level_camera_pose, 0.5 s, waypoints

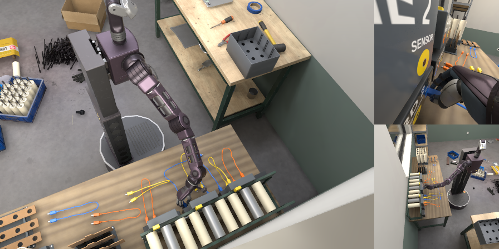R 102 1421 312, 18 86 -47, -93 -1 -37, 9, tips 10 29 104, 20 50 105, 4 51 104, -8 36 47, -18 35 43. Base. Camera 2232, 7 87 49, 100 -8 0
R526855328518586453407499463009t500500500i500500500m500500500r500500500l500500500 B500500500

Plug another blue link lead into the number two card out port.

R525853329519586452407500462020t500495500i500505500m500505501
